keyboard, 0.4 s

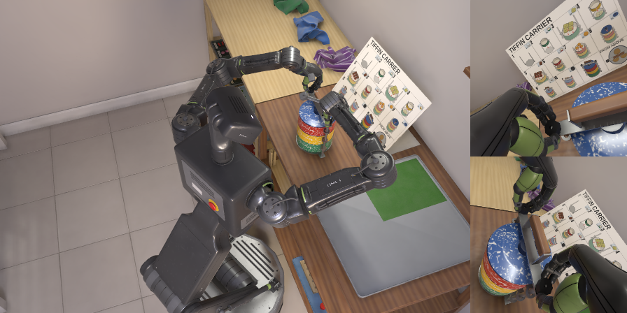R 308 1248 1104, -1 100 -1, 45 1 89, 21, tips 15 27 124, 23 63 125, 6 62 125, -10 43 56, -22 42 51. L 256 1244 1273, 0 100 1, -84 0 -54, 20, tips 15 -31 124, 24 -66 125, 6 -65 125, -10 -40 64, -21 -39 57. Base. Camera 2286, -3 80 60, 100 4 0

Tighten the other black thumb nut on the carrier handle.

R> x15 thumb 1 3 -1 middle 0 -1 -1 ring 0 -1 0 little 1 -1 1 L> w1 e45 x15 thumb -1 12 4 index 1 -7 1 middle 0 -5 1 ring 0 0 -1
